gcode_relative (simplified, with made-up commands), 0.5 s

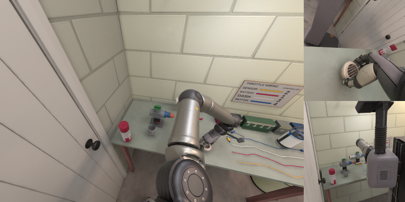R -10 -497 29, 0 0 -100, 61 79 0, 50, tips 13 8 105, 17 71 105, 2 71 105, -11 65 102. Base. Head -57 41. Camera 95 -74 642, 41 -63 -66, -84 -54 0

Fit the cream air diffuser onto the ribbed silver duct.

G91 G1 X18.5 Y4.7 Z36.3 A0.0 B0.0 C1.1 S35.7
